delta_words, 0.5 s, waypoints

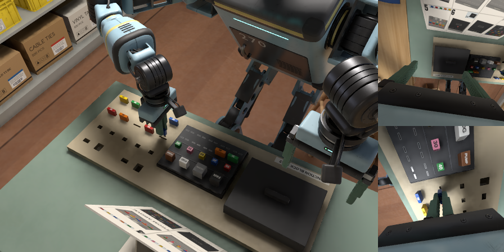R -102 760 633, 0 100 0, -51 0 -86, 8. L 210 534 327, 0 100 0, -79 0 62, 110. Camera 819, -2 76 64, 100 3 0

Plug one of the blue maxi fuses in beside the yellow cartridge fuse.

R right 53 up 33 near 23 cw 1 close 8 L right 0 ccw 1
